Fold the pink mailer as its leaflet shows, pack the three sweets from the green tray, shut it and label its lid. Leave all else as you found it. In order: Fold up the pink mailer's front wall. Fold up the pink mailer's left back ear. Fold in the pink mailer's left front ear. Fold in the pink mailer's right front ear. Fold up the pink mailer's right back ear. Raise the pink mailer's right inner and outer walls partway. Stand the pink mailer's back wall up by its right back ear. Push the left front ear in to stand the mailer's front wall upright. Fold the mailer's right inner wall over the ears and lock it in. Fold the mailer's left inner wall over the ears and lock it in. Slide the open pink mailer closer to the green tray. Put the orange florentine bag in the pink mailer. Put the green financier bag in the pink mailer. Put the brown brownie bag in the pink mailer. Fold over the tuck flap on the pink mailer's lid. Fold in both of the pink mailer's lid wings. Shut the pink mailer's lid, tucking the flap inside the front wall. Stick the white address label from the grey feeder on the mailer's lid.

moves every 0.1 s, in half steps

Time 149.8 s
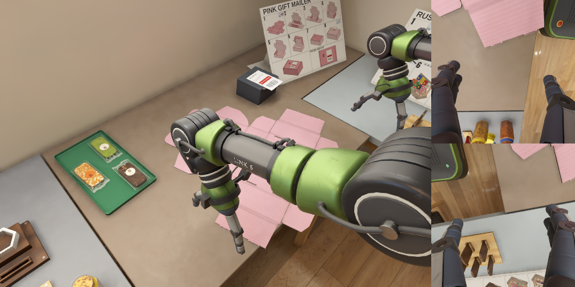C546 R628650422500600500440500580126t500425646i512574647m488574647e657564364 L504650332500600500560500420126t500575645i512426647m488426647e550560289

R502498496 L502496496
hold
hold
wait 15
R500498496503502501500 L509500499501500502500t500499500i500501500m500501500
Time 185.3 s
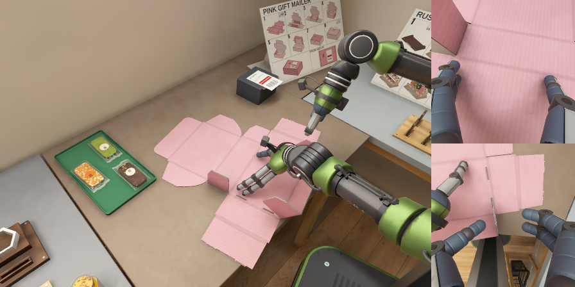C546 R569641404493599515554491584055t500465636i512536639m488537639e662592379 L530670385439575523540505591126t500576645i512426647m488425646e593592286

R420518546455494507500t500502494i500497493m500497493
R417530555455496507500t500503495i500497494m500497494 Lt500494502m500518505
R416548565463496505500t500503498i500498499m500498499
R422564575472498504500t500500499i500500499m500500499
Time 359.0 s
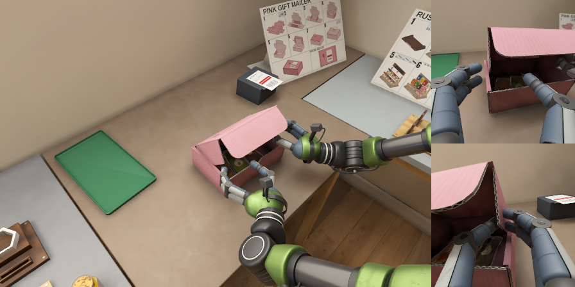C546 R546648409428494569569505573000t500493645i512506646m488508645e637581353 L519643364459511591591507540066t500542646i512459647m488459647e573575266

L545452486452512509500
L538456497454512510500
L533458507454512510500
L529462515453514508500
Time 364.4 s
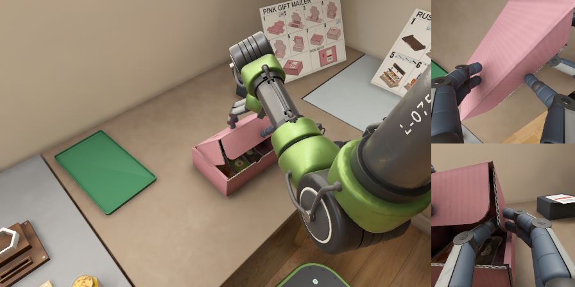C546 R546648409428494569569505572000t500491646i512507647m488509645e637581353 L525633393479594526593527476067t500542645i512459647m488458647e544581299

Rt500498500i500503500m500503500
Rt500497499i500504499m500504500 Lt500499501
Rt500491499i500509499m500509500 Lm500504500
Rt500486500i500513500m500513501
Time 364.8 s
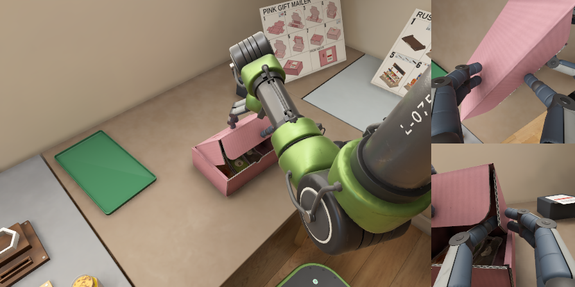C546 R546648409428494569569505573007t500488645i512511646m488513645e637581353 L525633393479594526593527476067t500543645i512459647m488458647e544581299

Rm500509501
Rm500506501
Ri500504501
hold
Lm500504500
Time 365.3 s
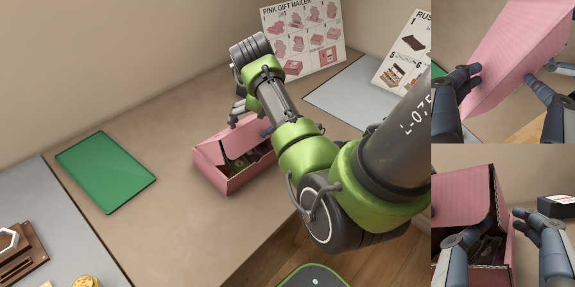C546 R546648409428494569569505573030t500476645i512523647m488523646e637581353 L525633393479594526593527476067t500543646i512459647m488458647e544581299

R519500481
R549504455
R573502451506498494500
R578498481515496483500 Lt500498500m500504500
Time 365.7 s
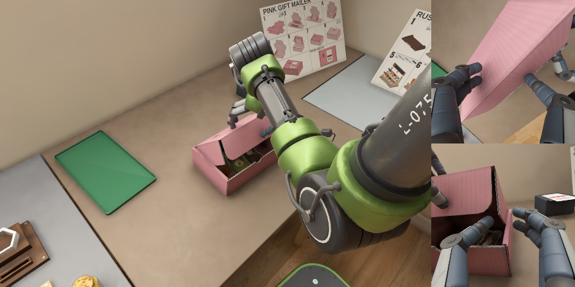C546 R551648405427494569568504573030t500476645i512523647m488523646e642581350 L525633393479594526593527476067t500543646i512459647m488459647e544581299

R567492524525494472500 L502504499
R557490556528492466500 L500512500499500498500
R551492569531492464500 L499522498503500501500
R547492574530492462500 L501532494509500506500
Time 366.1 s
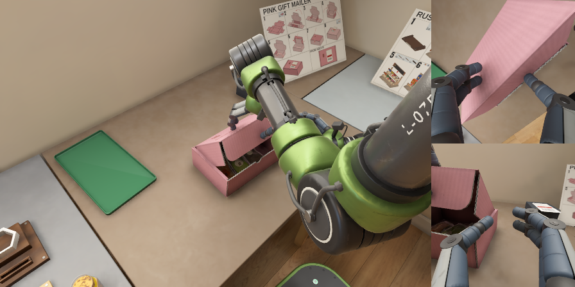C546 R562647412423496564563479575030t500476645i512523647m488523646e644580340 L525635393479594526593528476066t500542646i512459647m488459646e544581300

R547492574532492461500 L507538489515498512500m500504500
R547490574530494462500 L510540486519498514500
R549490573530494462500 L513538483519500514500
R547490574530494462500 L511536484517500513500
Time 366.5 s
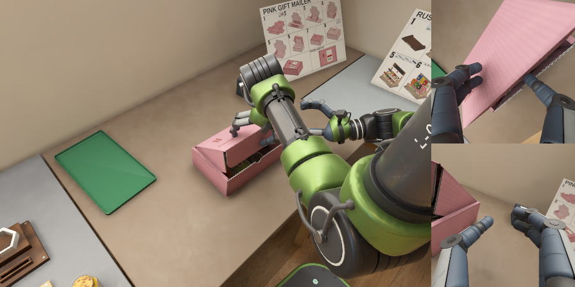C546 R568645423421501561555457572030t500476645i512523647m488523646e639580339 L526640391472590533591536479066t500542646i512459647m488459646e546581293

R542486578531492464500 L509532487513500509500
R536482584533494462500 L505526490t500498500
R526484571527496468500 L505520492
R514488545
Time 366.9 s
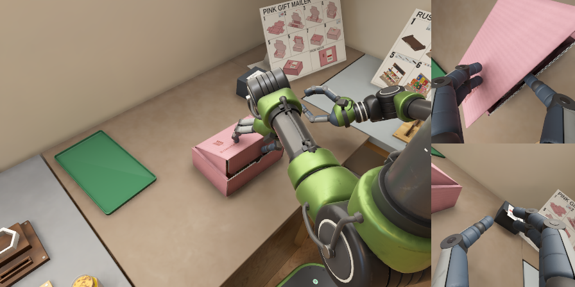C546 R575643437419507559540434563030t500476645i512523647m488523646e636580343 L527645390469587538589541481066t500542646i512459647m488459646e547581288

R506494520
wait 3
Lt500497500
hold
R499498498
R498498497
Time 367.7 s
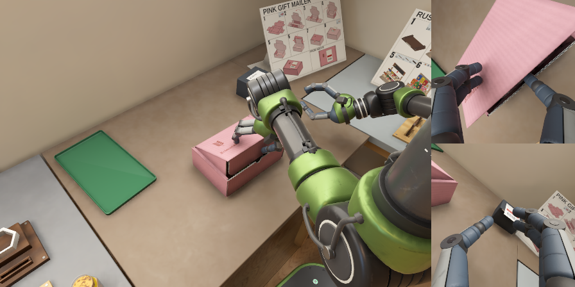C546 R575643438420508559539432562030t500476645i512523647m488523646e636581344 L527645389469587538589541481066t500542646i512459647m488459646e547581288

hold
hold
hold
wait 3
R499488532511498488500 L501502497497500495500t500502500i500495500m500499501
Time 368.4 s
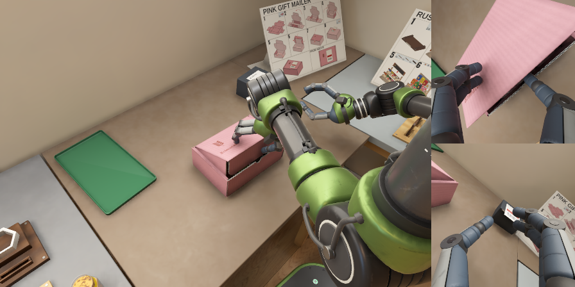C546 R575643438420508559539432562030t500476645i512523647m488523646e636580343 L527645389469587538589541481066t500542646i512459647m488459646e547581288

R499478562521498477500 L502502499493500493500t500508500i500491500m500493501
R495468586529496467500 L505504497488498489500t500510500m500491501
R491470584531498464500 L507506496484498486500t500509499m500492500
R488472574530498462500 L510508494480500484500t500506499m500494500
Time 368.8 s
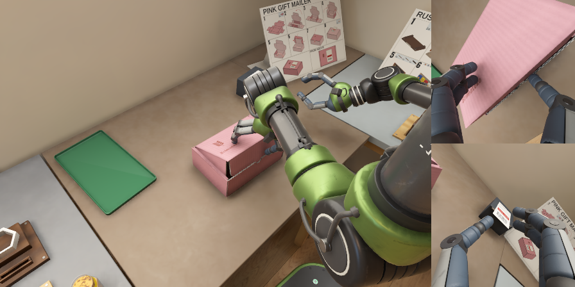C546 R575640447420511559529421555030t500476645i512523647m488523646e636581348 L528646389472590534591536479081t500550646i512452647m488452647e546581290

R487476558530498462500 L511510491478500481500t500501500
R487478546530498462500 L514518489479500482500t500498500i500499500m500499500
R488482536530498462500 L513522487482500483500m500502500
R487484532530498462500 L511528488485500488500m500504500
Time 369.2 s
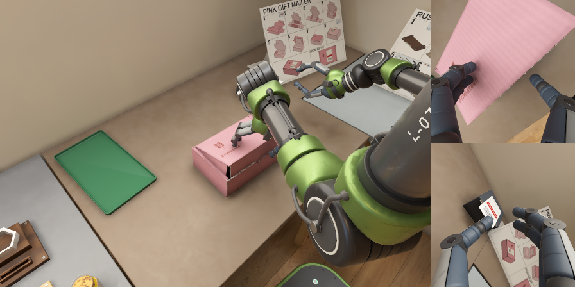C546 R572636458422518560508408538030t500476645i512523647m488523646e636581351 L530648388481595523594525476088t500552645i512450647m488444646e545581296

R487486527530498462500 L508532490m500506500
R486488523530498462500 L505530492m500508500
R488490519529498463500 L505528492498500497500m500509501
R491492513521498473500 L504520495m500510501
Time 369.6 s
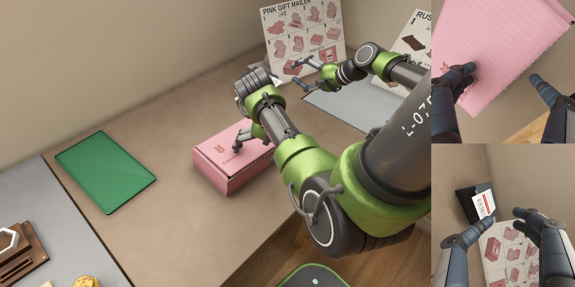C546 R570634462426524563487403522030t500476645i512523647m488523646e636581352 L531653387484597519594521475086t500551645i512450647m488445646e544581298

L502514496m500510501
R498496501506500494500 Lm500510501
Lm500511501
Lm500512501
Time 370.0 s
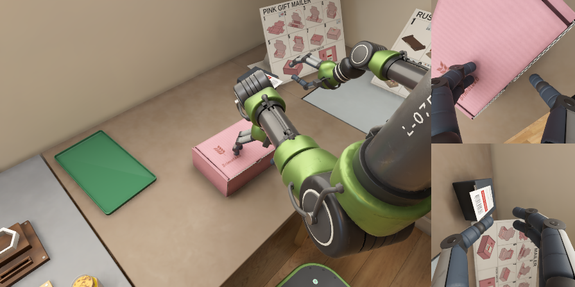C546 R569634463428526564481403517030t500476645i512523647m488523646e636581352 L531654387484597519594521475086t500551645i512450647m488446646e544581298

Lm500513501
hold
Lm500514501
Lm500515501
hold
Lm500516500
Lm500516500
R502498499 Lm500516500
Lm500516501
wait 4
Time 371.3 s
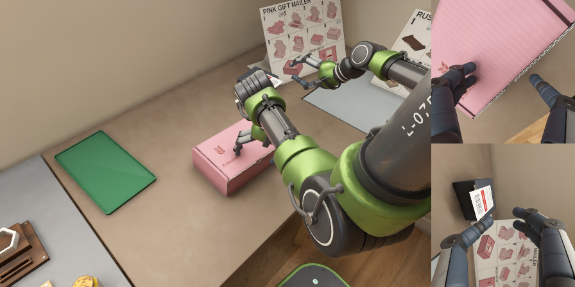C546 R569634463428526564481403517030t500476645i512523647m488523646e636581352 L531654387483597519594521475084t500551645i512450647m488450646e544581298

hold
hold
hold
hold
Lm500515501
hold
hold
Lm500515500
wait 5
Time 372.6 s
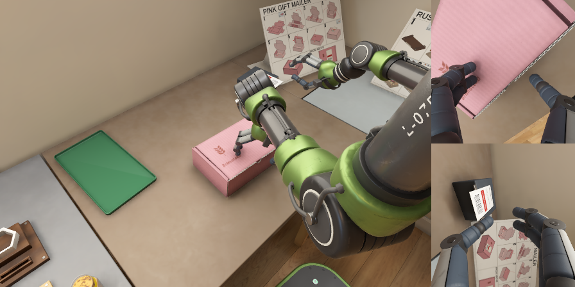C546 R569634463428526564481403517030t500476645i512523647m488523646e636581352 L531654387483597519594521475084t500551645i512450647m488451647e544581298

Lm500514500
hold
R502512499t500496500i500504499m500504500 L501486497500496496500t500491501i500508500m500512500
R502536499 L494446499500492496500t500487501i500512500m500513500
R502544499i500503500 L482424502501482494500t500487500i500512500m500512500
R501534497 L465426508504472495500t500489500i500512500m500512500
